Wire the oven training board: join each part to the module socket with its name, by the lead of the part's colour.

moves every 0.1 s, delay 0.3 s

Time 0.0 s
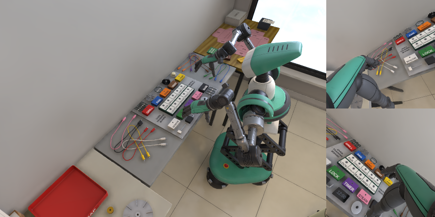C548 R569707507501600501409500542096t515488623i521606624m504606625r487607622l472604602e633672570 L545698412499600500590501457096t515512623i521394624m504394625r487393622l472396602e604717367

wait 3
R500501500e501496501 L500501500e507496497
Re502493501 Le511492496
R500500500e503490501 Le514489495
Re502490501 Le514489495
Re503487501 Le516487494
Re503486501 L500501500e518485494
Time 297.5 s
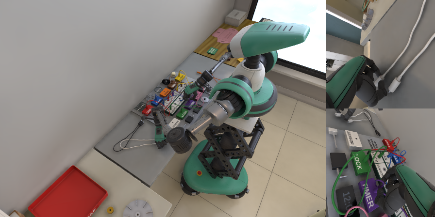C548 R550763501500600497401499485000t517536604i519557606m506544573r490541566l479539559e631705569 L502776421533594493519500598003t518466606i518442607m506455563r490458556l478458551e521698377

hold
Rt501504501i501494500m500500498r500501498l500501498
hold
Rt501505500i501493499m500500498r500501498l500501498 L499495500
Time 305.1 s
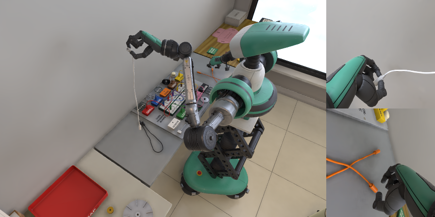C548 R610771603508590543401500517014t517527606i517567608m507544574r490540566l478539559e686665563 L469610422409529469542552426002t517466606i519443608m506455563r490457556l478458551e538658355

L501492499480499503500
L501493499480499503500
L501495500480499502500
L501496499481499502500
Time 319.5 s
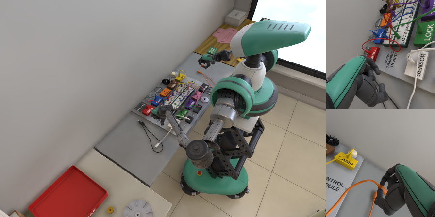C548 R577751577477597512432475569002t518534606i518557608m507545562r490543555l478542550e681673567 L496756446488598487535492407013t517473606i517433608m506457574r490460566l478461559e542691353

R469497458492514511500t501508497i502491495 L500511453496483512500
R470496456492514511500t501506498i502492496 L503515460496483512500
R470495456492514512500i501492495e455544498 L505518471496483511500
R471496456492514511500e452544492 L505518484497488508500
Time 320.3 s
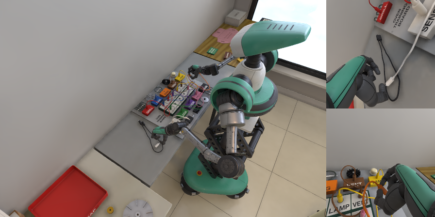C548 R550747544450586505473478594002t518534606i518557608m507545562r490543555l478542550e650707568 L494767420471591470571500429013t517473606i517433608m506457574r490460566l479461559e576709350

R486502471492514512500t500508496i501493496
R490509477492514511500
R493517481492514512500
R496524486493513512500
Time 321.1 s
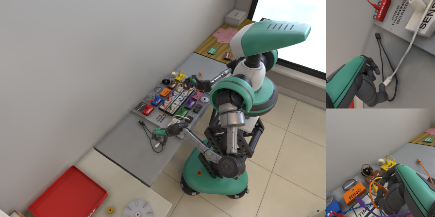C548 R539754524427568513515497599002t517534606i518558608m507545562r490543555l478542550e633729548 L494769420470591470571500430013t517473606i517433608m506457574r490460566l479461559e577710351

R500504500500500501500
R500500501
hold
hold
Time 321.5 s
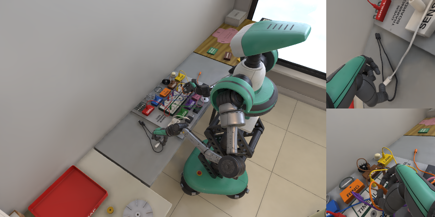C548 R539760524426565515519500598002t517534606i518558608m507545562r490543555l478542550e636734543 L494769420470591470571500430013t517473606i517433608m506457574r490460566l479461559e577710351

hold
R500503501t501507497
R499506502i501493497e505504494
R499508502t501506497e507506492
R499507501t501506498i501494497e506505492
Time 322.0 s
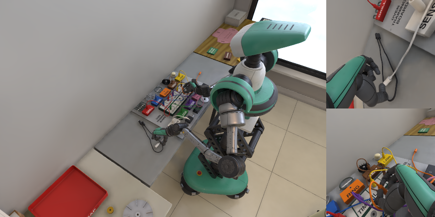C548 R539760524426565515519500598002t517534606i518558608m507545562r490543555l478542550e636734543 L494769420470591470571500430013t517473606i517433608m506457574r490460566l479461559e577710351

hold
hold
hold
R501501500t501505498 L498506498500499500500
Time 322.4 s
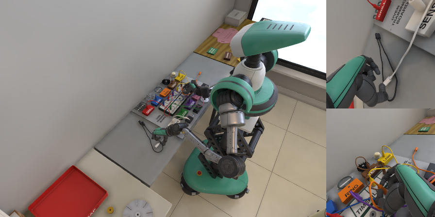C548 R539763525426565515519500598002t517534606i518558608m507545562r490543555l478542550e638735540 L494769420470591470571500430013t517473606i517433608m506457574r490460566l479461559e577710351

R501502500 L497512497500498500500
R500504501 L497517497
R499505502 L498518499
R499505503 L500516499
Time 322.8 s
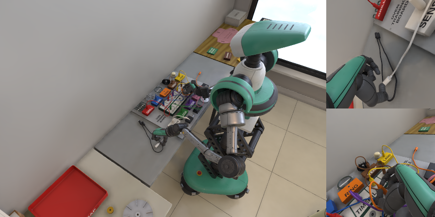C548 R539763525426565515519500598002t517534606i518558608m507545562r490543555l478542550e639735540 L494771419471591469572500431013t517473606i517433608m506457574r490460566l479461559e577711352

R500504502 L500511500
R501504501t500507497i501493497 L500505500
R503504500t500508496i501492496
R505503500t501509496
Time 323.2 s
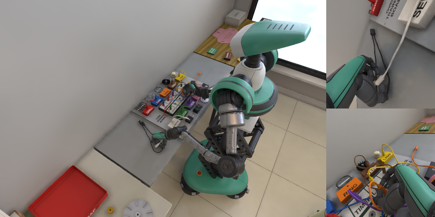C548 R538765526426565515519500598002t518534606i518558608m507545562r490543555l478542550e639735540 L493777419471591469572500431013t517473606i517433608m506457574r490460566l479461559e578713353

R508502499t501510496i502490495
R509502499t500511495i502489494
R510503498t500511494
hold
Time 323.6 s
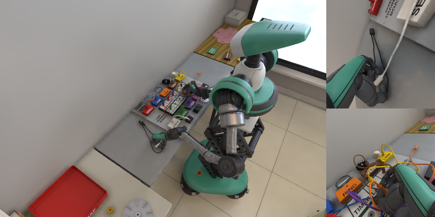C548 R539765526426565515519500598002t518534606i518558608m507545562r490543555l478542550e640735540 L493778419471591469572500431013t517473606i517433607m506457574r490460566l479461559e578713353

Lt501500500
Li500498502
Li499498502
hold
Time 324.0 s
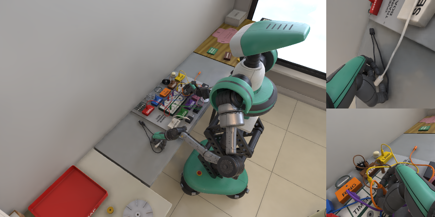C548 R539765525426565515519500598002t518535606i518558608m507545562r490543555l478542550e640735540 L493778419471591469572500431013t517473606i518434607m506457574r490460566l479461559e578713353

Li499497502
hold
hold
Li499497502
hold
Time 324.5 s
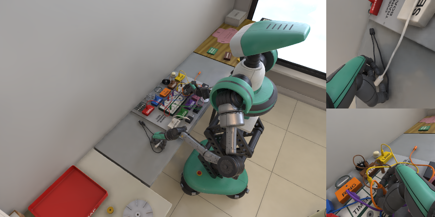C548 R539765525426565515519500598002t518535606i518558608m507545562r490543555l478542550e640735540 L493778419471591469572500431013t517473606i517434607m506457574r490460566l479461559e578713353

Li499496502
Li499496503
R510503498499501499500 Lt500496500i500502501
R513502497499501495500 L503500500t500495500i500504501
R516502497499500493500 Li501505500
R516503497499500494500 L504500499t500497500
Li500504500
Lt500498500i500504501
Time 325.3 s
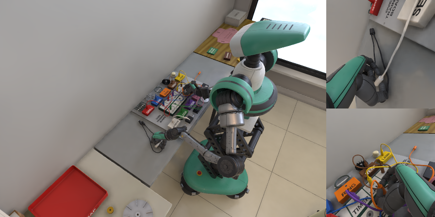C548 R540765525428568514519500598002t519534606i518558609m507545562r490543555l478542550e640735540 L493777419471591470572500431008t518470606i518436608m506457574r490460566l479461559e578713353

Lt500498500i500504501
Lt500497500i500505501
Lt500499499i500503499
Lt501494496i501507496m500500497r500500498l500500498
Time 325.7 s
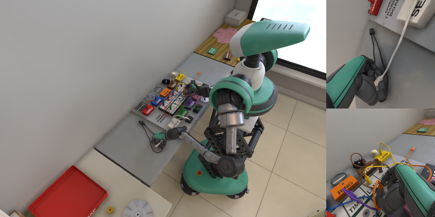C548 R541765525431571513519500598002t519534606i518558609m507545562r490543555l478542550e640735540 L493777419471591470572500431004t517467607i518440608m506457574r490460566l479461559e578713353

Lt501489494i502511494r500500497
Lm500500497l501500497
Lm500500497r500500497
L502497499m500500497r500500497l501500498
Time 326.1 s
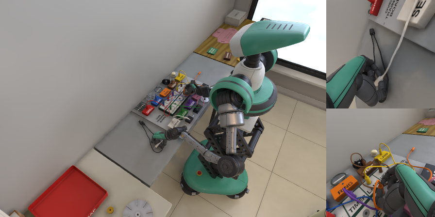C548 R541765525431571513519500598002t519534606i518558609m507545562r490543555l478542550e640735540 L493777419471591469572500431002t517466606i518442607m506457573r490460565l479461559e578713353

L502494499t501490495m500500497r500500497l500500498
L502493500m500500497r500500497l500500498
Lt501493497i502507496m500500497l500500498
Lt501496499i501505498m500500497r499499497l500499498
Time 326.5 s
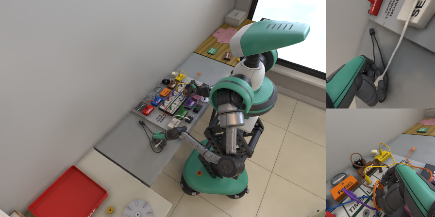C548 R541765525431571513519500598002t519534606i518558609m507545562r490543555l478542550e640735540 L493777419471591469572500431001t517465606i518442608m507457569r491460561l480461556e578713353

Lm500500497l500499498
Lm500499498
Lt500495498r500499499l500499499
hold
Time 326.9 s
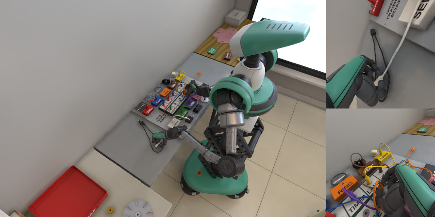C548 R541765525431571513519500598002t519534606i518558609m507545562r490543555l478542550e640735540 L493776419471591469572500431001t518466606i519442608m507457565r490460558l479460553e578713353

L503497499
Lm500499499r500498499
hold
hold
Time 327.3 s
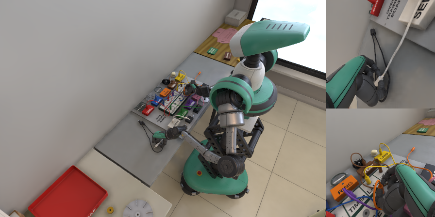C548 R541765525431571513519500598002t519534606i518558609m507545562r490543555l478542550e640735540 L493776419471591469572500431002t517466606i518442608m507456563r490459556l478459551e578713353

R509503497
hold
R509504497
R509505497
R508506497
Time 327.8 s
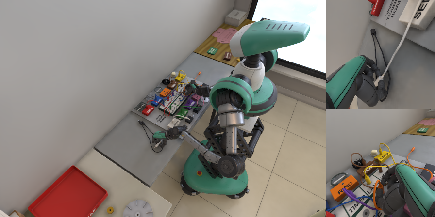C548 R541765525431571513519500598002t519534606i518558609m507545562r490543555l478542550e640735540 L494776419471591469572500431002t517466606i518442608m507455562r490457556l478459551e578712353

R508507497
hold
hold
hold
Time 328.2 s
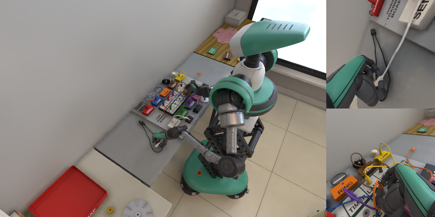C548 R541765525431571513519500598002t519534606i518558609m507545562r490543555l478542550e640735540 L494776419471591469572500431002t517466606i518442608m507455562r490457556l478459551e578712353

hold
hold
hold
hold
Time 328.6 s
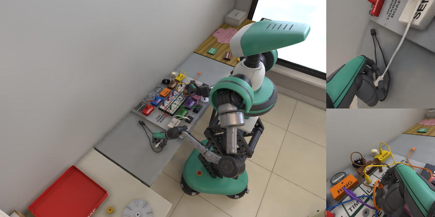C548 R541765525432572513519500598002t519534606i518558609m507545562r490543555l478542550e640736540 L494776419471591469572500431002t517466606i518442608m507455562r490457556l478459551e578712353

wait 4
R508503498t500511495m500500501r500500501l500500501
R508501498500501501500t499507497i501493496m500499504r500499503l500500502
R507500498499501495500t499500500i500501498m500499508r500499503l501497504
R505500499498501489500t499497501i500505499m500501508r500499506l500498505e490500498
R502499499497501484500t499496502m500500504r500499504e483500497
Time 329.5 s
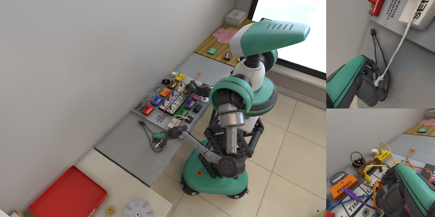C548 R542765525432573513518500598002t519534606i518558609m507545564r490543557l478542551e640736540 L494776419471591469572500431002t517466606i518442608m507455562r490457556l478459551e578712353

R499497500497501483500t499496501i499504500m500500502l500500502
R498494500496501482500t499499499i499501500m499499503r500500502l500500502
R496489500496501482500t500500499r500500502e477501489
R495485498496500482500i500499500m500500502r500500502l500500502e485515458
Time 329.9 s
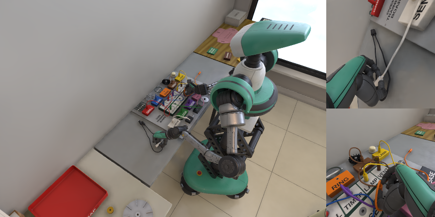C548 R543766525448585510519500598008t518530607i518563608m507544571r490541562l478540556e634736539 L494775419471591469572500431002t517466606i518442608m507455562r490457556l478459551e578712353

R498485498497500482500m500500501r500500502e495525425
R503493499498500484500e499520428
R504498501499500489500r500499501l501500501e497508455
R501500501500500495500r500499501e497502482
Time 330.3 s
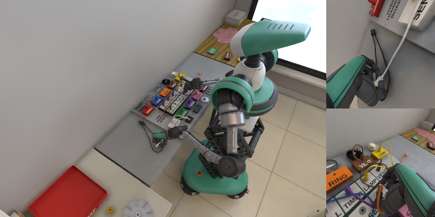C548 R542761524470595505519501598008t517530606i518563608m506544574r490541565l478540558e628741524 L494775419471591469572500431002t517466606i518442608m507455562r490457556l478459551e578712353

hold
R500500501
Rl500499500
hold
